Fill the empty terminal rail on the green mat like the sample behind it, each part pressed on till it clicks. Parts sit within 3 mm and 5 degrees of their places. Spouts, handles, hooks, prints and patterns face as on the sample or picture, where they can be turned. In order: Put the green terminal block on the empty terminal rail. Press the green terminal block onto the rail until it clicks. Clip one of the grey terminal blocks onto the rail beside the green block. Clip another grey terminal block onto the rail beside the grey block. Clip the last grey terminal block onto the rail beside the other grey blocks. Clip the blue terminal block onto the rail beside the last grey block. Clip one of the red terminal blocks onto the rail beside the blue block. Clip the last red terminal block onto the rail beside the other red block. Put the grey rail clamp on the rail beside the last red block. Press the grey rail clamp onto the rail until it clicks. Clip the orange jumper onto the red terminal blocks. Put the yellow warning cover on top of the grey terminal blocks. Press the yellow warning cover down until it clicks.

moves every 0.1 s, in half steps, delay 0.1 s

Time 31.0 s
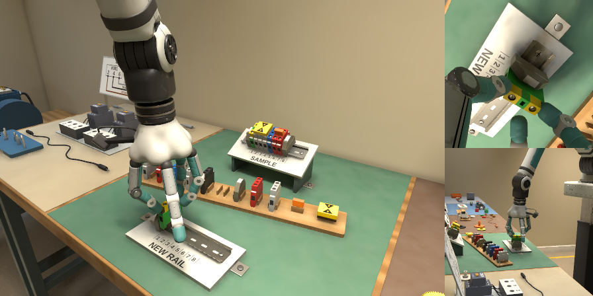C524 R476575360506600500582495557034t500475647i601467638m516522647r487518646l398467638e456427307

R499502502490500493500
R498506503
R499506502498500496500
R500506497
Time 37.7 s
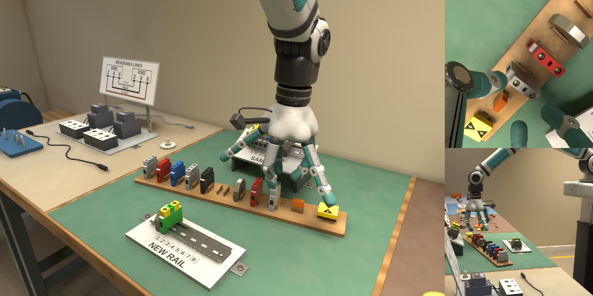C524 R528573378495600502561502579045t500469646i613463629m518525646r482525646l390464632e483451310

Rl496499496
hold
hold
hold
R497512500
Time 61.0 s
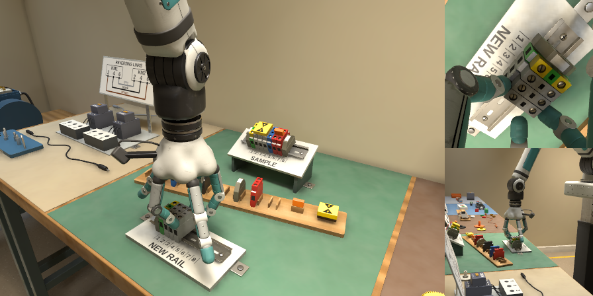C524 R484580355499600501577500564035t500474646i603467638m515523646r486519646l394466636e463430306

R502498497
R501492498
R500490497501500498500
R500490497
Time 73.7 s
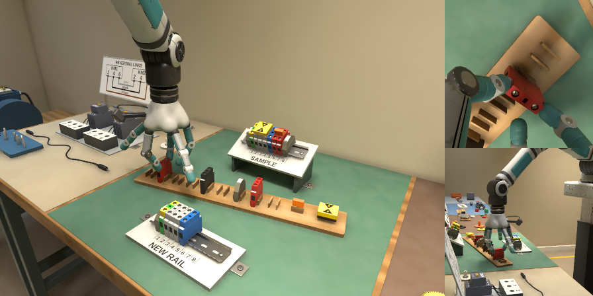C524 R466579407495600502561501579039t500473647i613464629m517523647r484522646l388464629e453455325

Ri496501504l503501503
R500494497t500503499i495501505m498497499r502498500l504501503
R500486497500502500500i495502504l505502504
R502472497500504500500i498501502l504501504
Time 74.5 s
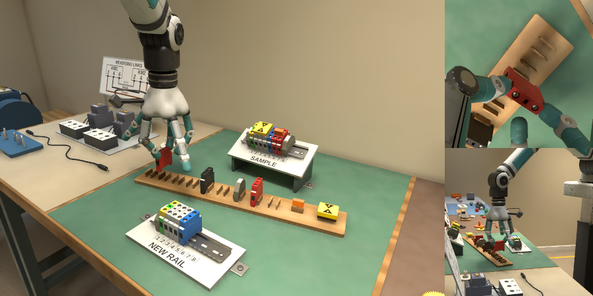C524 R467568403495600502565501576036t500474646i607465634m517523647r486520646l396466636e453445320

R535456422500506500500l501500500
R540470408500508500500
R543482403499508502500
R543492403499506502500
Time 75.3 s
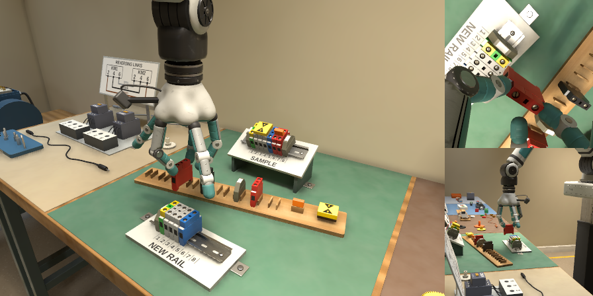C524 R483562367495600503573501569036t500474646i608465634m517523647r486520646l397466636e460425303

R533510425500506500500
R526510442497506500500
R516506460497506500500
R509502477
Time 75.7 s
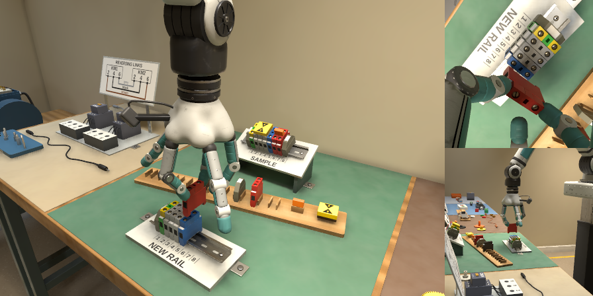C524 R490565352495600503576502565036t500474646i608465634m517523647r486520646l397466636e464420296

hold
hold
hold
R500498497
R500500497501500498500
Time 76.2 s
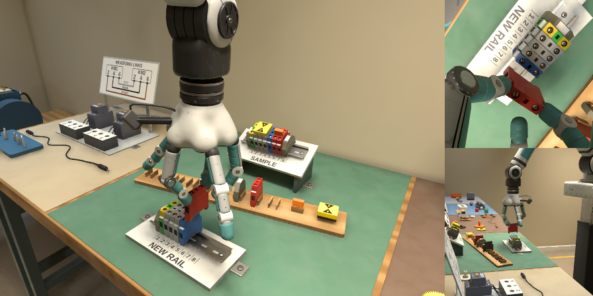C524 R490565351495600503576502565036t500474646i608465634m517523647r486520646l397466636e464420295

R498506496504504498500
R496512495507506497500
R498524496
R498532499
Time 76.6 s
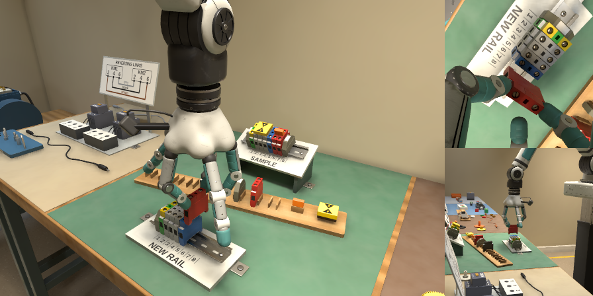C524 R490568350497600506578499563036t500474646i608465634m517523647r486520646l397466636e465421296

R498536499
R498534499
R498530499
R498524499
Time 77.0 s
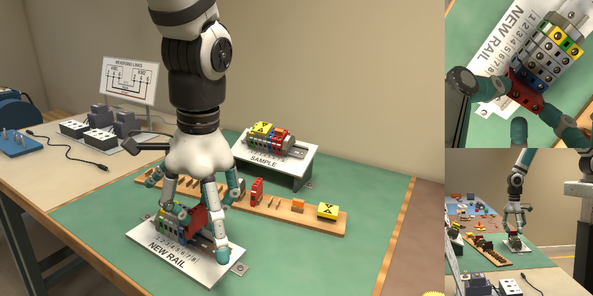C524 R490576351497600506578499563036t500474646i608465634m517523647r486520646l397466636e467426300

R501516498
R501510498
R501508498
R498510499
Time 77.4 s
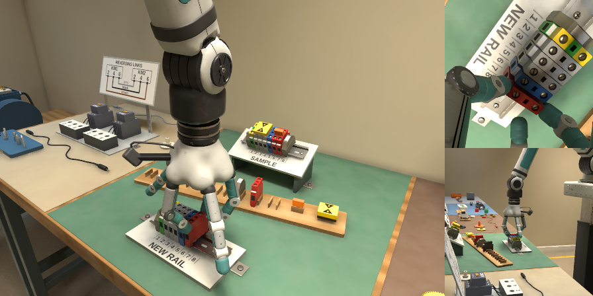C524 R490579351497600506578499563036t500474646i608465634m517523647r486520646l397466636e468428302

R500512497
R500516497
R500520497
R500524497
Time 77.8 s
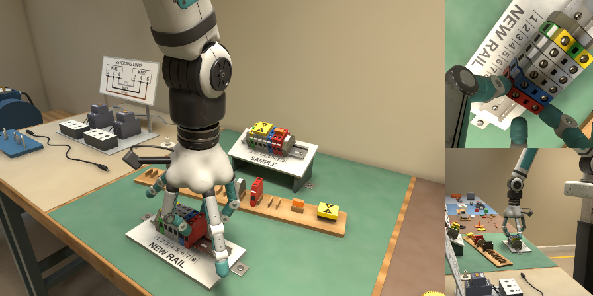C524 R490580351497600507578498563036t500474646i608465634m517522646r486520646l397466636e468429303

R501526496
R501526496
hold
hold
R500516497
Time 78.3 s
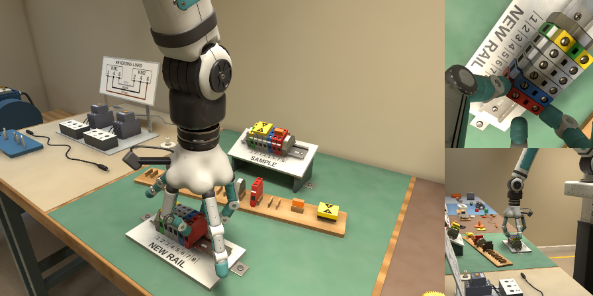C524 R490580351496600507578498563036t500474645i608465634m517522645r486520646l397466636e468429303

R500508497
R500500497
R501494496
R501490496
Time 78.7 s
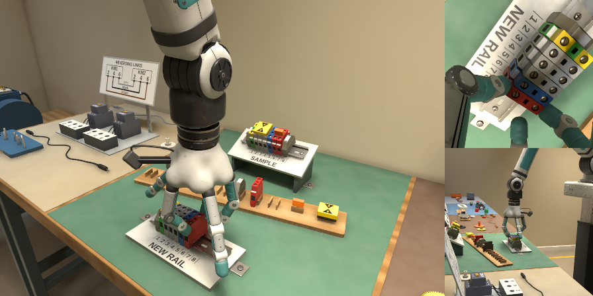C524 R490579351497600506578499563036t500474646i608465634m517522646r486520646l397466636e468428302

R501490498
hold
hold
R500496497
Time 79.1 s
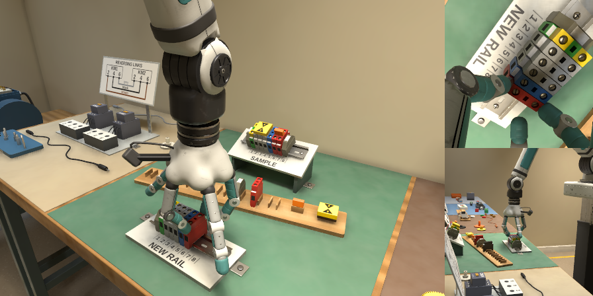C524 R490578351497600506578499563036t500474646i608465634m517522647r486520646l397466636e467428302

hold
R501494498m498498499
R501484498500498500500t500501500m500499500
R503468500500496500500t500499500m501500500
R510454507500492500500m501501500r499501500
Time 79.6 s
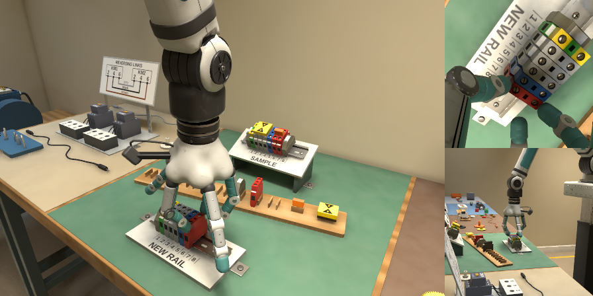C524 R490576351497600506577499563035t500475646i608465634m516522647r486520646l397466636e466425300

R522446521499490502500t500495500i502499498m503504500r497504500l496499497
R540454540499490502500i504499496m501503500l493498495
R556470559497490500500t500497500m501502500r497504500
R565490568497490500500l495498496
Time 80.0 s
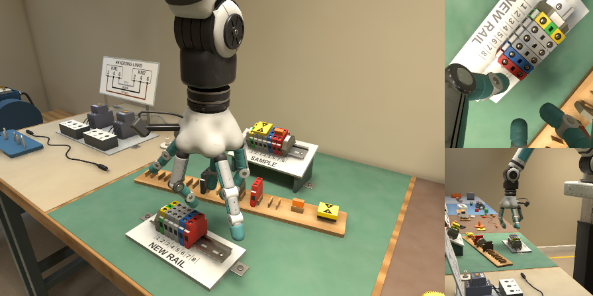C524 R496566357496600505573499569043t500470646i608465634m518525647r483523646l392465633e468425299

R568504570500490500500l497499497
R566514566500490500500
R563520564500488500500
R554524555500488500500
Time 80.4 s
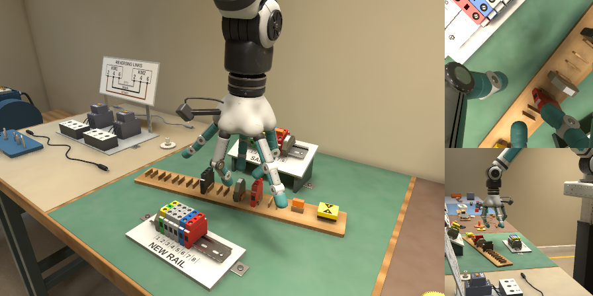C524 R509567371495600503568501574045t500469646i608465634m518525647r482525646l388463630e473434305

R543524543500490500500
R531520529501492498500
R519514518501494498500
R509506509
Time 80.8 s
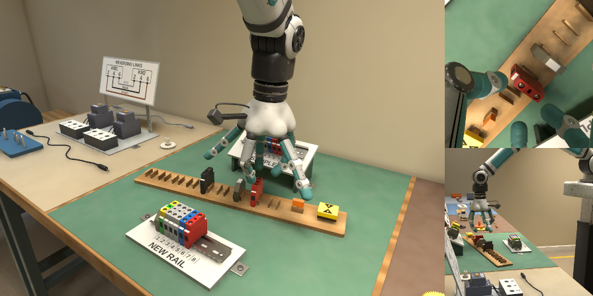C524 R519573381495600502561502579045t500469646i608466634m518525647r482525646l388463629e479449311

hold
hold
hold
hold
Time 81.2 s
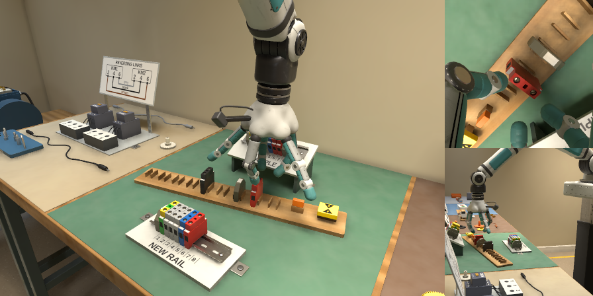C524 R520573382495600502561501579046t500469646i608466634m518525647r482525646l388463629e479449312

hold
R498498499
R497498500
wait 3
R498514499
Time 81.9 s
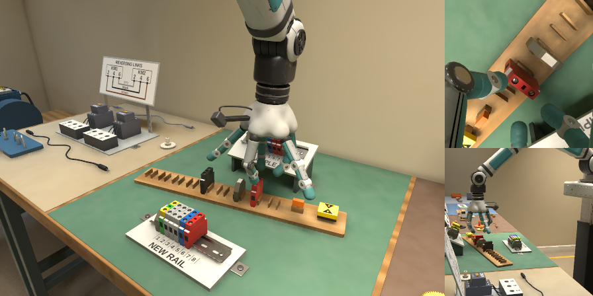C524 R519573383495600502561501579046t500469646i608466634m518525647r482525646l388463629e479449312

R498528499
R498528499
R500520500
R500510497
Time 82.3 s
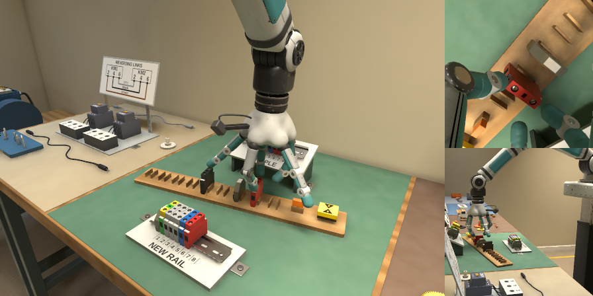C524 R519578383495600502561501579046t500469646i608466634m518525647r482525646l388463629e480453313

hold
hold
Rt500501500i505498495m499499500r500499500
Rt500505500m497496500r502497500
hold
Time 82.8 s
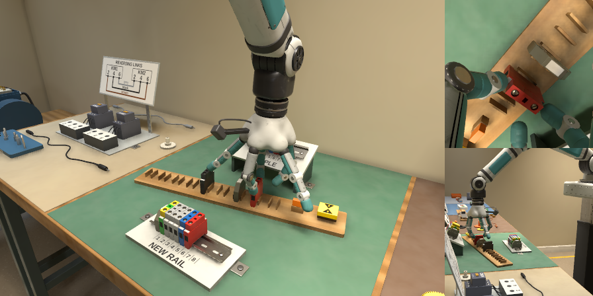C524 R519579383495600502561501579044t500470646i608465634m518524647r482525646l388463629e480453313

R498498499t500504500m497496500r502497500
Rt500499500m500500499r502497501
Rt500503499i504499497m498497499r501499500l501501501
Ri502499498l503501503
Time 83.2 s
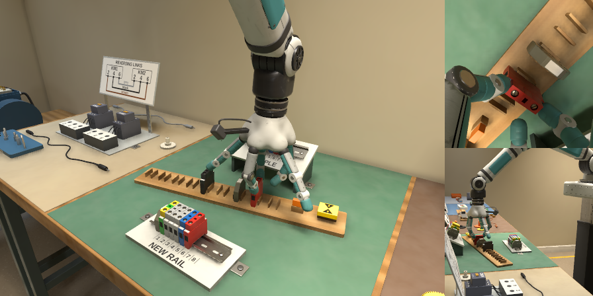C524 R519579383495600502561501579039t500472647i609465633m517523647r484521647l388463629e480453313

R500490497500502500500t500504499i500499500r500500499l504501504
R500480497500504500500i498500502l504501504
R498462496500506500500t500503499i497501503m497496498l505502504
R492450490500508500500i498501502l503501502
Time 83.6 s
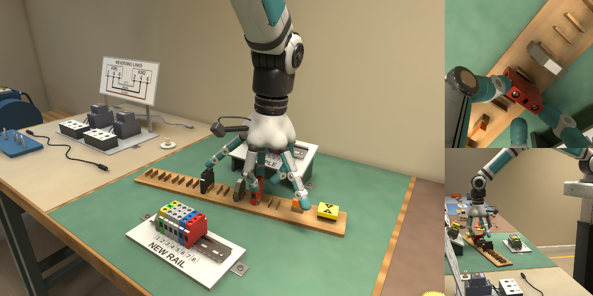C524 R519577383495600502562501578037t500474647i609464632m516523647r485521646l391464633e479450312

R479442471500510500500
R462444449500510500500m499496499l502501502
R446458430500510500500
R437474419499510502500
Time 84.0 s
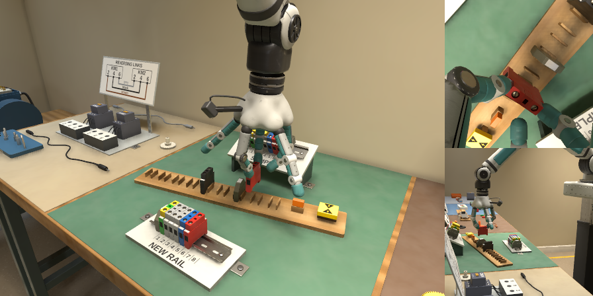C524 R515567377495600503567501574037t500474647i608465634m516523647r485521646l394466635e476439307

R433488414499510502500l501500500
R434496417500508500500m498496498l499499499
R442502425500508500500l500500499
R453504438499510502500
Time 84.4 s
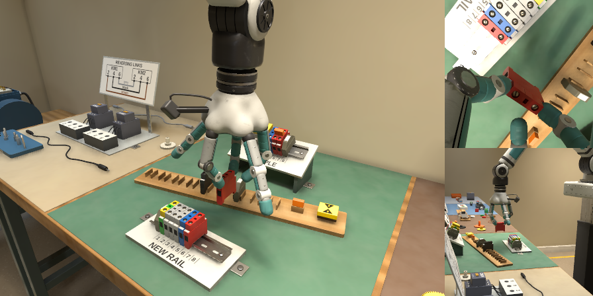C524 R499564357496600504573500569037t500474647i608465634m516523647r485521646l395466636e467423297

R466504454499508502500
R479504471499506502500
R490502486
hold
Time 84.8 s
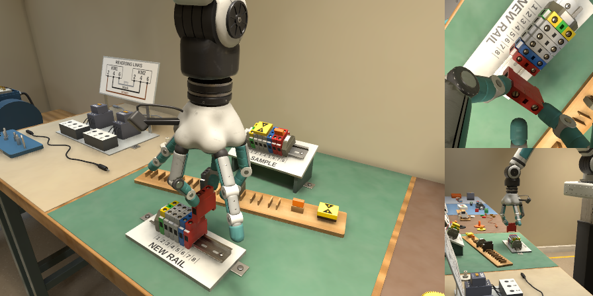C524 R493564349495600504576501565037t500474647i608465634m516523647r485521646l396466636e465420294

R500498497
hold
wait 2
R500504497503500500500
R498514496507502500500
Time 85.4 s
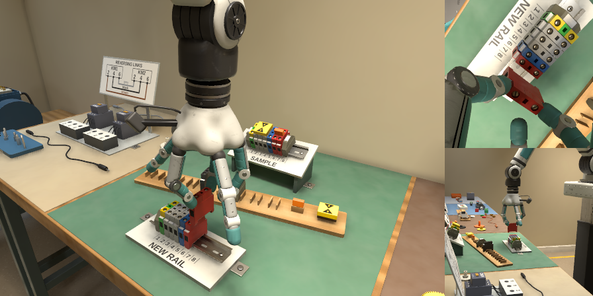C524 R493565349495600504576501564037t500474647i608465634m516523647r485521646l396466636e465420294

R498524496
R500532497
R500536500
R498536499
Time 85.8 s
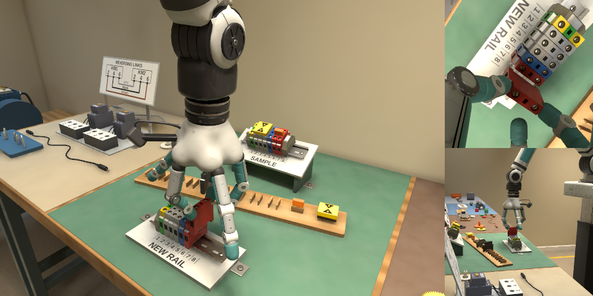C524 R492571349495600506577500564037t500474647i608465634m516523647r485521646l396466636e467422296

R498528499
R498522499
R500516500
R498512499
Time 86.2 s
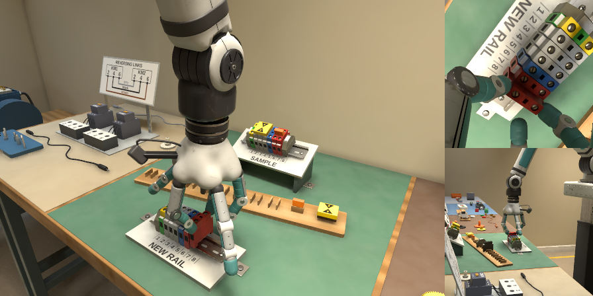C524 R492578349495600506577500564037t500474647i608465634m516523647r485521646l396466636e469427300

R498510499
R500510497
R501512498
R500516497
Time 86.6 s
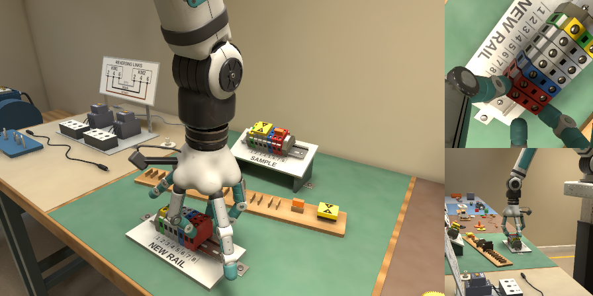C524 R492579349495600507577500564037t500475646i608465634m516523647r485521646l396466636e470428301

R500520497
R500524497
R501526496
R501526496
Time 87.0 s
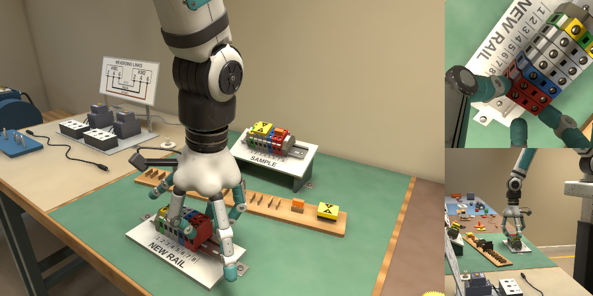C524 R492580349495600507577499564037t500474646i608465634m516522645r485521646l396466636e470429302

R500528497
R500526497
R500516497
R500506497
R500500497
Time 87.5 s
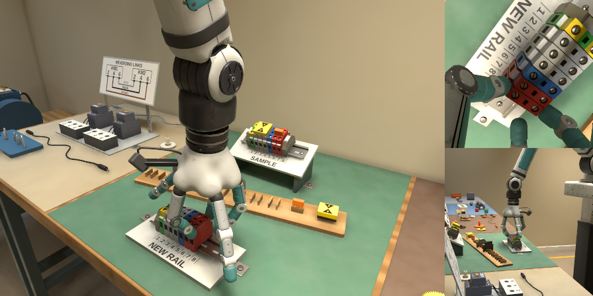C524 R492580349495600507577500564037t500474646i608465634m516523645r485521646l396466636e470429302

R500492497
R501490496
R501490496
hold
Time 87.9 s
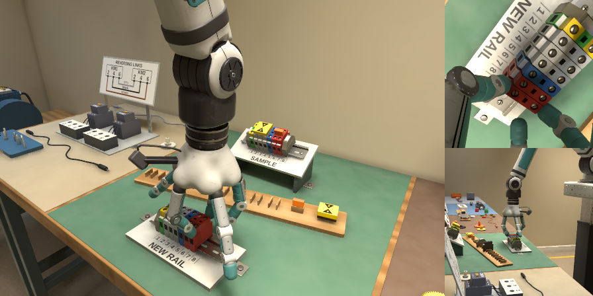C524 R492579349495600506577500564037t500474647i608465634m516522647r485521646l396466636e469428301

hold
hold
R501482498502498501500m498497499l500500501
R502466501502496504500t500501500m499499500l500500501
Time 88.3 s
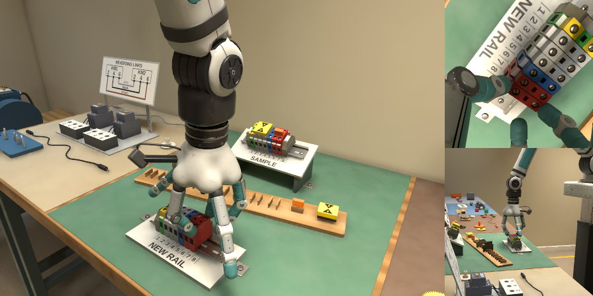C524 R492578349495600506577500564037t500474647i608465634m516523647r485521646l396466636e469427301

R506452512502492504500t500499500m501501500l501500500
R515448528501490506500t500494500i502499498m503504500r497504500l496499497
R528458551501490506500t500491500i504499497m505507500r495507500l493498495
R538476571503490507500t500491500i504499496m505507500r494508501l493498494
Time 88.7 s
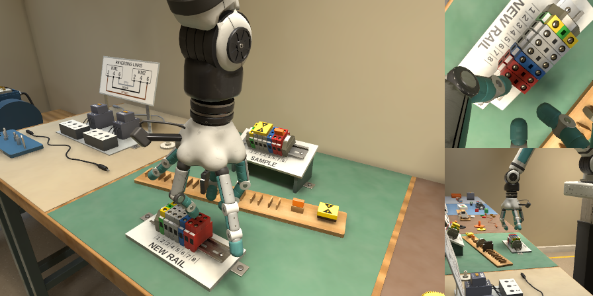C524 R494568353491599507573501568041t500472646i608465633m517523646r483523646l394466635e469424297

R543496581503490507500r496505501l496499496
R546510584503490507500l497499497
R543522581503488507500
R541530578503488507500i501500499l496499496
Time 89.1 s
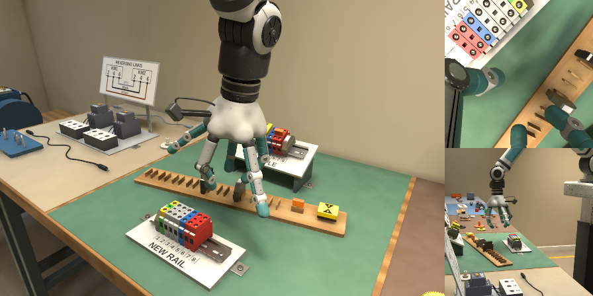C524 R503568371485599508567504574055t500465646i612464630m521529647r479529647l391465633e475437306

R536532564504490505500l496499496
R529532550504490505500
R519524535504492505500
R511518522503496502500l496498496
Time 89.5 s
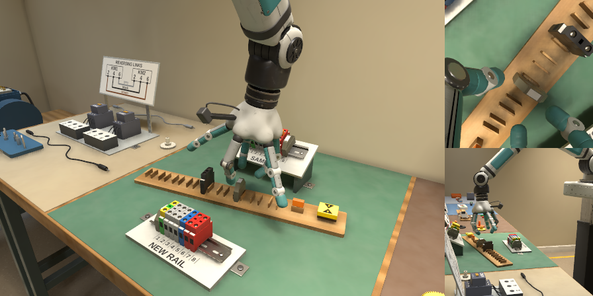C524 R510574384481598507561506579056t500464646i612464629m521529647r479529647l390465632e479449311

R505508511502498501500
Rl497499497
Rl499500499
hold
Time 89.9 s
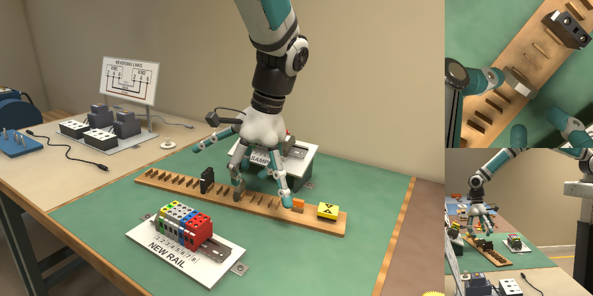C524 R511577387479597508559507580056t500464646i612464629m521529647r479529647l387463629e481454313

R500500497
R497510498
R497522498l498499498
R498528499503498500500
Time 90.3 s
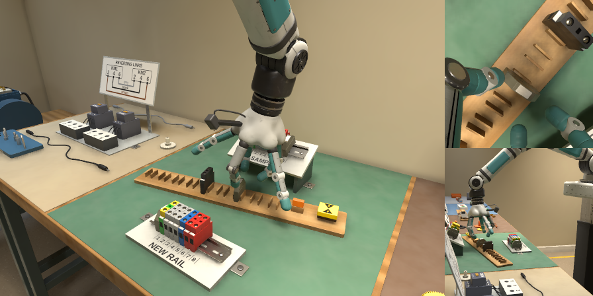C524 R511579387479597508559507580056t500464646i612464629m521529647r479529647l389464631e481455313

R498526499
R500522497l500500499
R500514497500500500500
R501506498l499500499
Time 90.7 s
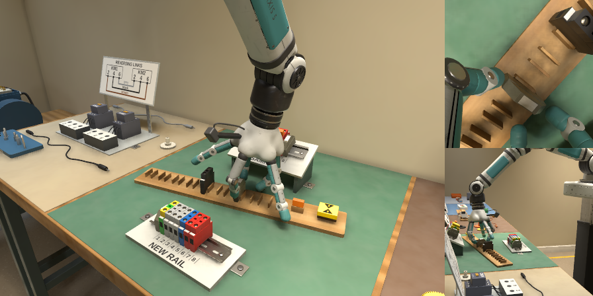C524 R511585387479597508559506581056t500464646i612464629m521529647r479529647l389464631e481459315

Rl498499498
hold
Rt500501500m499499500r501499500
Rt500505500m497496500r503496500
hold
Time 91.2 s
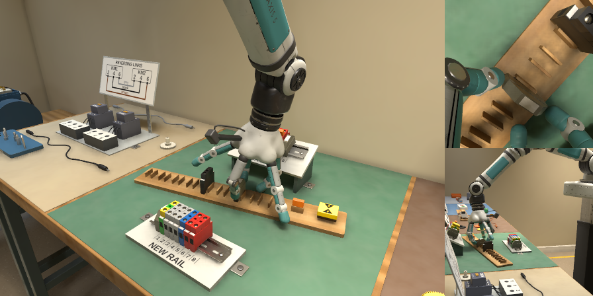C524 R511585387479597508559506581054t500465646i612464629m521529647r479529647l389464631e482459315

Rt500504500m497496500r503496500
Rt500501500m500499500r501499500
Rt500503499i497501503m499497499r501499499l500501500
Ri496501504l502501502
R498490499500502500500t500504498i495501504m498496498r502498499l502501502
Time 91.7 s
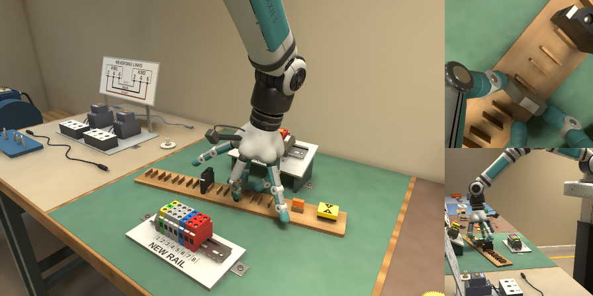C524 R511585387479597508559506581047t500469647i611464630m519527647r482524646l390465632e482459315

R498478499500506500500t500504499i494502505l502500501
R498460496500508500500i494502504
R496446488500510500500i495502504l501500501
R488438465500512500500l504501503
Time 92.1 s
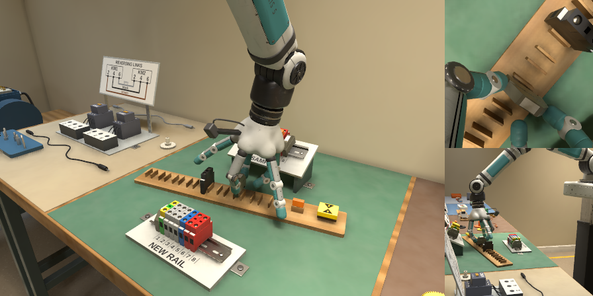C524 R511579387479597509562506578045t500469647i604466636m519527647r484523645l393465634e480453313

R478438441500512500500
R469452419500510500500l501501501
R463472403500510500500l501501501
R461492395499512502500
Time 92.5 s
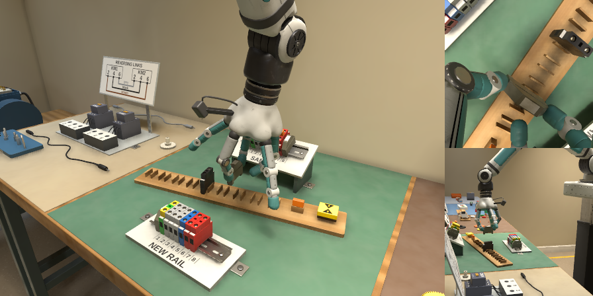C524 R507569376480597511568505573045t500469647i602467638m519527647r484523645l396466637e477439306

R462506398499512502500i499500500l501500500
R466514410499510502500
R472516424500510500500l501500500
R482514446500510500500
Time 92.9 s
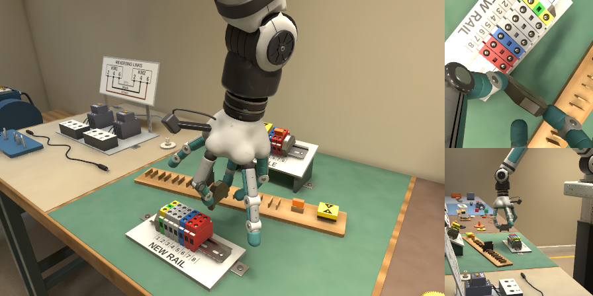C524 R499569355481597513574506567045t500469647i601467638m519527647r484523645l397467637e475427297

R487510466
R493506483497502500500
hold
hold
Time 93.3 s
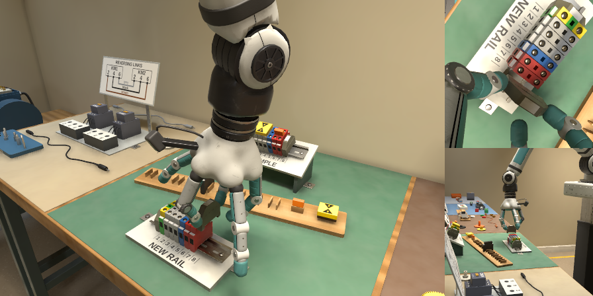C524 R496572347482597514577506563045t500469647i601467638m519527647r484523645l398467638e474425294

hold
R498504499500502500500
R498514499
R498524499498502499500
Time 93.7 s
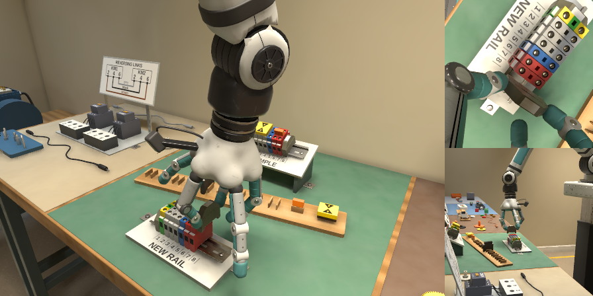C524 R496573347482597513578506563045t500469647i601467638m519527647r484523645l398467638e475426295

R498530499
R497530500
R498530499
R498524499
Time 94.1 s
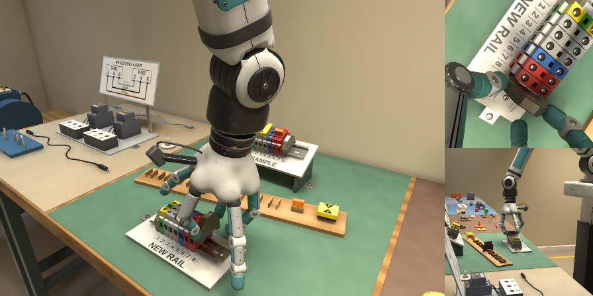C524 R495580347482598512578506562045t500469647i601467638m519527647r484523645l398467638e477430299

R498520499
R498514499
R500508497
R501504498
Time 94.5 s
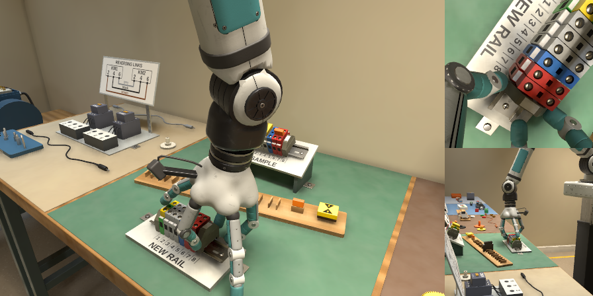C524 R495584347482598512578506562045t500469647i601467638m519527647r484523645l398467638e478433300

Rt500502499m498497499
Rt500501500m499499500
Rt500499500m500501500
Rr499501500
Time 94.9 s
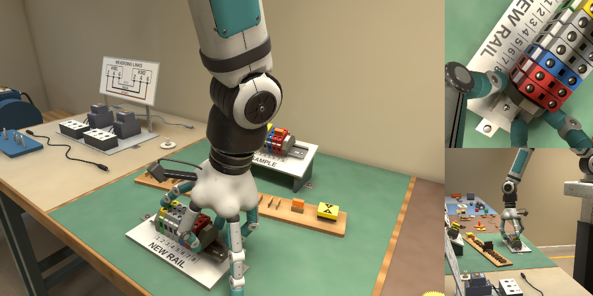C524 R495584347482598513578506562045t500469647i601467638m519527647r484523645l398467638e478433301

Rt500499500m501501500
R498500499m501501500r499502500
Rt500498500m502502500r498502500
Rm501501500
